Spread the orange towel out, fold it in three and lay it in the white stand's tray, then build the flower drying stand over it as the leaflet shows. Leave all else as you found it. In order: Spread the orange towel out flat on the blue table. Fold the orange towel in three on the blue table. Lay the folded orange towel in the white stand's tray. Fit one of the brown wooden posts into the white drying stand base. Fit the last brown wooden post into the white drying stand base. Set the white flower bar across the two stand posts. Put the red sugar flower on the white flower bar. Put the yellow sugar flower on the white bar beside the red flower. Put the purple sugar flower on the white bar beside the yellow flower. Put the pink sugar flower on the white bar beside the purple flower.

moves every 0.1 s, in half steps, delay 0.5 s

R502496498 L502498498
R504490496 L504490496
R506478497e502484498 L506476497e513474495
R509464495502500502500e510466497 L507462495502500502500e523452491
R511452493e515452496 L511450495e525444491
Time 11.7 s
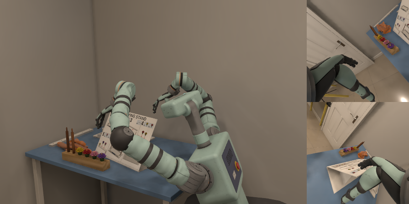C513 R511613678500600500406500533081t513490603i518589604m503590605e573607720 L447613614500600500594500466081t513510603i518411604m503410605e471602539

R509446495e511450493 L509446495e522444498
R502450498e509452495 L502450496e520448502
R498458500e509456495 L498458500e514456502
R498460500e509456495 L498462500e512458501
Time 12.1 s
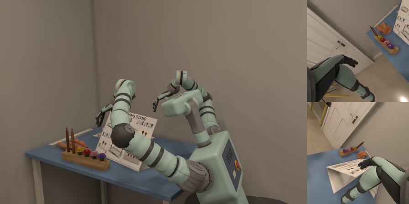C513 R511609678500600500406500533081t513490603i518589604m503590605e574603720 L448608613499600500594501466081t513510603i518411604m503410605e475596537

R500460498500500502500e511456495 L500460498e514458502
R502462496e511458495 L502462496e512460501
R502462496e507458495 L502462498e510462501
R500460498e507456495 L500462498e510460503
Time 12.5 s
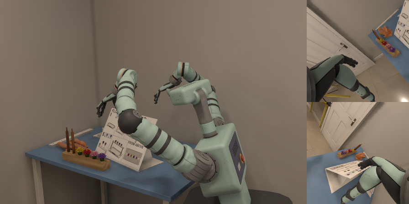C513 R512598678500600501406499533081t513490603i518589604m503590605e577592718 L449597613499600500594501466081t513510603i518411604m503410605e480583537

R498458500500500500500e507454495 L498462498e512460503
R498462498e507456495 L498464498e510462503
R500464498e504458496 L500464498e509464505
R500462500500500500500e504458496 L498462500e509462507
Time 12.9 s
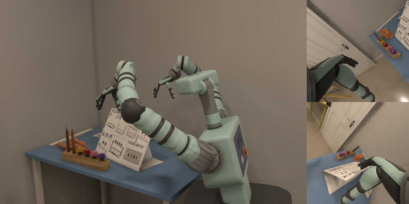C513 R512590677499600500406499533081t513490603i518589604m503590605e579582717 L449589613499600500594501466081t513510603i518411604m503410605e483574537

R498466500e504458496 L498468500500500500500e507464507
R498476500500500498500e504464498 L498480498e504472502
R498490498 L498492498
R496498498 L498500498500500500500
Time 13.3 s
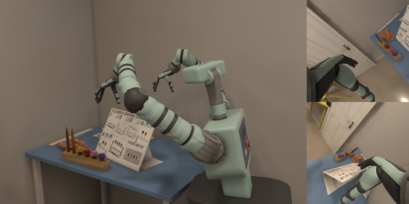C513 R512581678499600500406499533081t513490603i518589604m503590605e581572716 L448581613499600500594501466081t513510603i518411604m503410605e486564537

L498500500
hold
L504492496500500500500
hold
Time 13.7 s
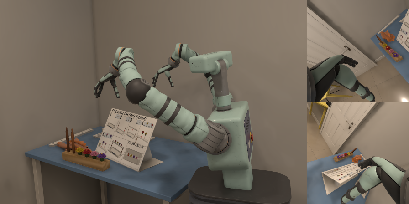C513 R511577678500600500406500533081t513490603i518589604m503590605e583565715 L448576613499600500594501466081t513510603i518411604m503410605e487558537

R504498498
R497508506496502504500
R490520515491502505500
R487534525491502507500
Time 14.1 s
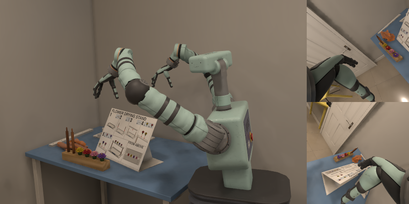C513 R510577678501600500406501533081t513490603i518589604m503590605e582565715 L447577614500600500594500467081t513510603i518411604m503410605e487558537

R484546534491504511500e526542521
R485552543490504515500e536546520 L504496498
R488556549496504518500e549542516
R494556550502502520500e558532506
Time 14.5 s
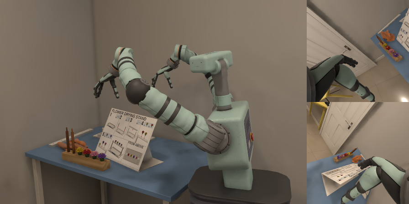C513 R509580680498600497406500534081t513490603i518589604m503590605e584568717 L447577613499600500594500467081t513510603i518411604m503410605e487558537

R499552546508500521500e561522499
R503546541514496518500
R507542531519492514500
R508534521521490510500
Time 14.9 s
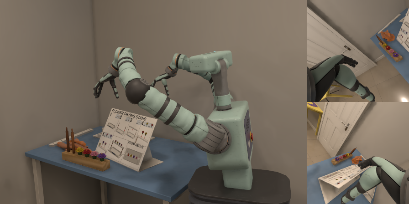C513 R505592689488599491407492537081t513490603i518589604m503590605e593577721 L447577614499600500594500467081t513510603i518411604m503410605e487558537

R509528511519490508500e530486485
R509520505515490506500e524482485
R508514501512492501500e511488489
R504506498506496501500
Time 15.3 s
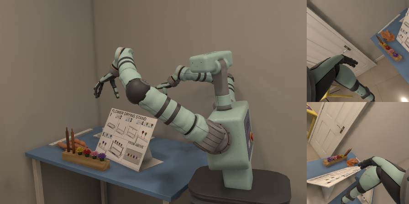C513 R505604699475597500408476532081t513490603i518589604m503590605e606579719 L447577614499600500594500467081t513510603i518411604m503410605e487558537

hold
hold
hold
hold
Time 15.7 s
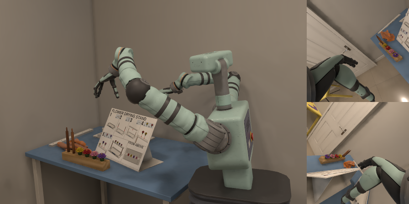C513 R506609702470595510408469522081t513490603i518589604m503590605e612576716 L447577614499600500594501467081t513510603i518411604m503410605e487558537

hold
hold
R502494496
R505494494
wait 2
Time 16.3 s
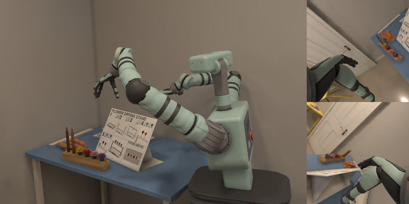C513 R506609702470595510408468521081t513490603i518589604m503590605e612576715 L447576614499600500594501467081t513510603i518411604m503410605e487558537

hold
L500500496
L495510487502504500500
L491526475506508501500e480536464
L485542456512512503500e470560440
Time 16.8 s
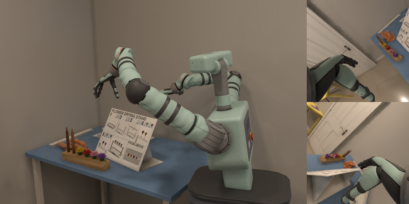C513 R507609701470595510408469521081t513490603i518589604m503590605e612576715 L447576614499600500594500467081t513510603i518411604m503410605e487558537

L483552438513514508500e473576418
L484552424515514514500e485584404
L494544413514512522500e502584394
L504536412509510527500e518576395
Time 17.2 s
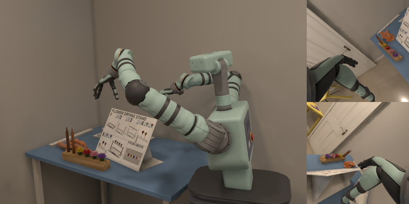C513 R507609702470595510408468521081t513490603i518589604m503590605e612576715 L446580612499600502593502464081t513510603i518411604m503410605e485562533

L513526417505508531500e531558407
L518516432499506528500e535540423
L519510452496506522500e530524447
L513504473496504514500e517514474
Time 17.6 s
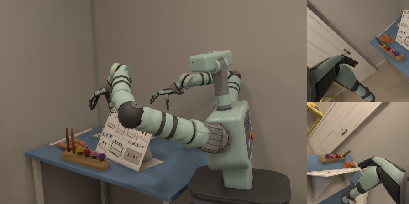C513 R506609701470595510407469521081t513490603i518589604m503590605e612575715 L442591596488598513588516455081t513510603i518411604m503410605e482579512

L505500491
hold
hold
hold
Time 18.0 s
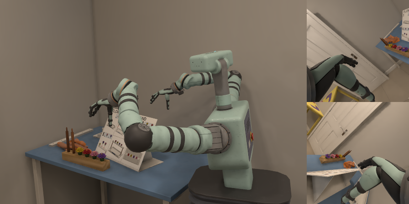C513 R507609701470595510408468521081t513490603i518589604m503590605e612575715 L445596581468594515580535450081t513510603i518411604m503410605e490589494

hold
R502496498
L502496498
L504494496
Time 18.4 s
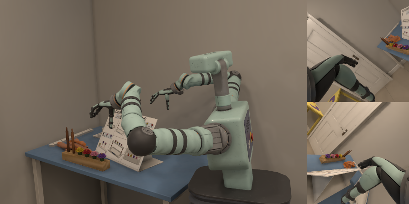C513 R506609701470595510407469521081t513490603i518589604m503590605e612576715 L445596580466593515579536450081t513510603i518411604m503410605e491590493

hold
hold
hold
hold
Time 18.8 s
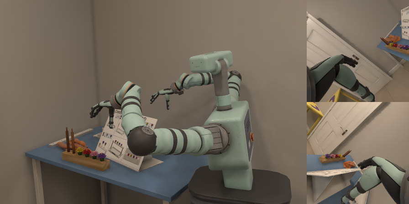C513 R506609701470595510408469521081t513490603i518589604m503590605e612576715 L446596580467593515579536450081t513510603i518411604m503410605e491590493

Li499500500m500510501
Li497500500m500537490
Li496500500m501550470
Li496500500m502540461
Lm502520469
hold
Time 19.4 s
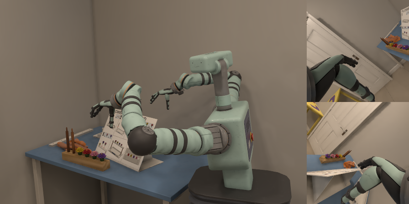C513 R506609701470595510408469521081t513490603i518589604m503590605e612576715 L446596580467593515579536450081t513510603i518411604m503411605e491589493

Lm500502494
Lm500500495
B500501498
B501506492
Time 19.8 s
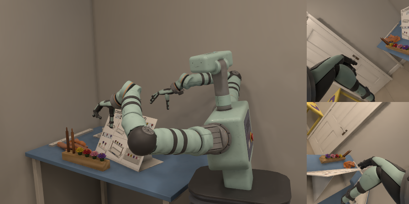C513 R506609701470595510408469521081t513490603i518589604m503590605e612576715 L446596580467593515579536450062t513510603i514411604m505461574e491589493

B501513483
B502520474
B503526465
B504533456
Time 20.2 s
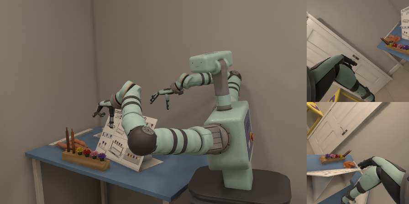C513 R506609701470595510408469521081t513490603i518589604m503590605e612576715 L446596580467593515579536450060t513511603i513412604m505464564e491589493

B505539448
B506543441
B506547435
B507551430
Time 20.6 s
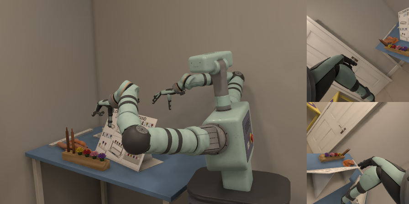C513 R511609701471595512409468527081t513490603i518589604m503590605e618576706 L443596583467593516575536445060t513511603i513412604m505463562e480589493

B508555426
B509557424
B509558422
B509558421
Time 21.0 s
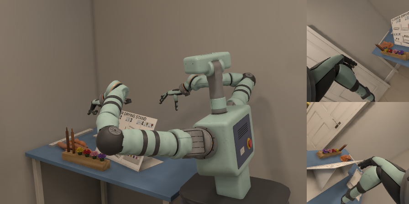C513 R522609695473595517415468542081t513490603i518589604m503590605e629576681 L435596591471593522565536433060t513511603i513412604m505463562e455589497

B509558421
B508556423
B508554427
B508551431
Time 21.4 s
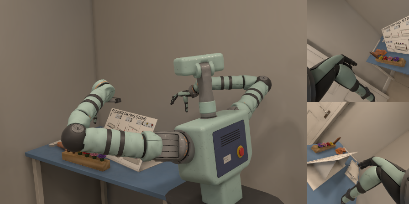C513 R536609686478595522427468560081t513490603i518589604m503590605e637576647 L427596604477593528548536420060t513511603i513412604m505463562e424589508

B507547436
B506543442
B505538449
B504532456
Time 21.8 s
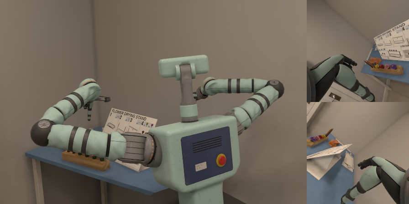C513 R547609673484595527444468576081t513490603i518589604m503590605e636576611 L422596620484593533527536411060t513511603i513412604m505463562e397589527

B503526464
B502520473
B501513483
B500505493
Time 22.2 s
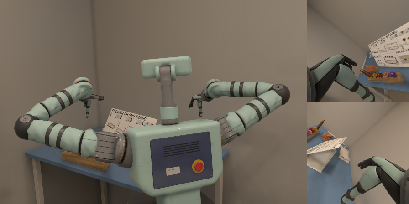C513 R553609661489595530459469586081t513490603i518589604m503590605e629576584 L420596633491593535510536407060t513511603i513412604m505463562e379589546

B501503496
B504508492
B507515486
B510521479
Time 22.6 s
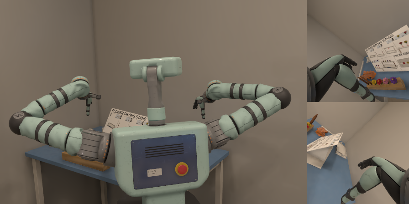C513 R556609654493595531468469589081t513490603i518589604m503590605e625576572 L421596640494593536500536407060t513511603i513412604m505463562e372589556

B513528472
B515534466
B518539461
B521544456
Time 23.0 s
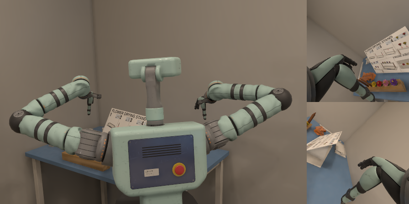C513 R558609653492595531471468590081t513490603i518589604m503590605e622576570 L422595642495593536498536407060t513511603i513412604m505463562e369589560

L500498500 B524548451
B526552447
B527556444
B529558441
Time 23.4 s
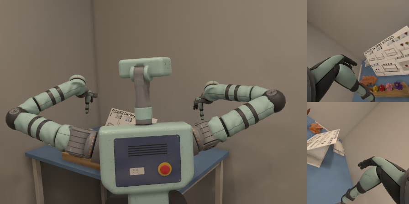C513 R553609651496595531479468592081t513490603i518589604m503590605e610576561 L418596653498593536489536407060t513511603i513412604m505463562e357589577

B530560439
B531562438
B531563436
B531562436
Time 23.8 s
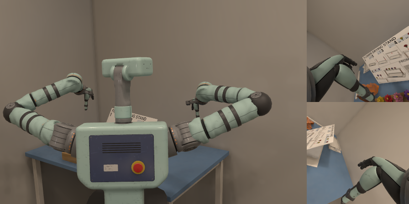C513 R549609648501595532494468595081t513490603i518589604m503590605e590576550 L415596671504593536475536410060t513511603i513412604m505463562e343590607

B531561438
B531560439
B529558441
B527556444
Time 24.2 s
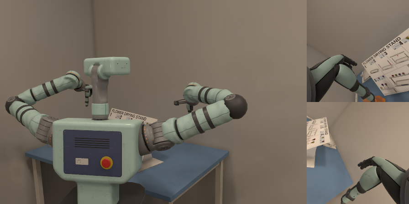C513 R542609646507595531512468594081t513490603i518589604m503590605e563576542 L415596694511593535458536417060t513511603i513412604m505463562e332589645

B526552447
B524548451
B521544456
B518539461
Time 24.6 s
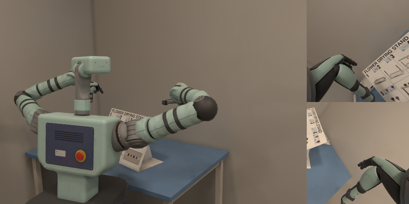C513 R534609645513595529530468590081t513490603i518589604m503590605e536576539 L419596717518593532443536426060t513511603i513412604m505463562e329589684

B516533467
B513527473
B509521479
B506515485
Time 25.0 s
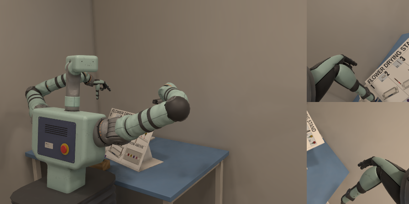C513 R528609646517595526544469584081t513490603i518589604m503590605e514576540 L426596735523593529432536436060t513511603i513412604m505463562e331589715

B504508492
hold
hold
hold
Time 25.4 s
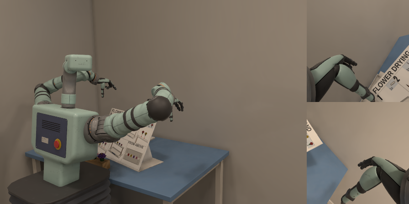C513 R525609647520595525552469580081t513490603i518589604m503590605e501576542 L432596745525593526426536443060t513511603i513412604m505463562e335589733

hold
hold
hold
hold
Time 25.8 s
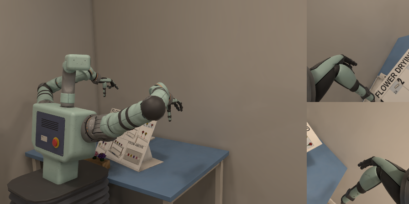C513 R524609646520595524553469579081t513490603i518589604m503590605e499576542 L433596747526593526425536445060t513511603i513412604m505463562e336589736

hold
hold
L488508499498500504500t500495501i500505501
L474524501495500508500t500490501i500511501
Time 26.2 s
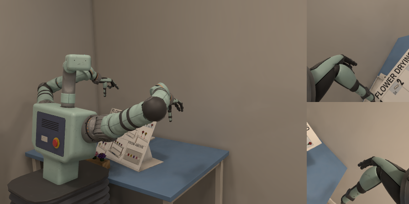C513 R525609646520595524553469579081t513490603i518589604m503590605e500576542 L433596746526593526425536445060t513511603i513412604m505463562e336589736

L453544503490502513500t500488501i500512501
L439562501486502519500t500487500i500509499
L431570502483502522500t500488500i500508499
L429574502481502524500t500488500i500510500
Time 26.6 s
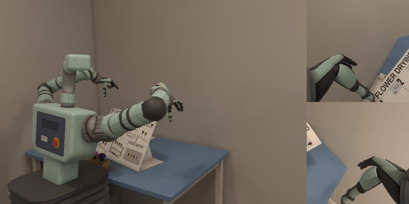C513 R525609646520595524553469579081t513490603i518589604m503590605e500576542 L433596746525593526425536445060t513511603i513412604m505463562e335589735

L433580503481500524500t500495500i500504500
L439584503483500522500t501488499i501512499m500500498
L445586504486502521500t500498500i500503500m500500501
L451590503486502519500t500498500i500503500m500500501
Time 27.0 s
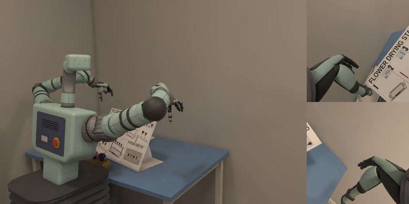C513 R525609646520595524553469579081t513490603i518589604m503590605e499576542 L422608747514597518421522443039t513497604i513426605m505463562e324589730

L453592503486502519500t500495499i500507499m500500501
L453592503486502519500t499500500i499499500
L455588503488500519500
L460582501490500517500t500502501
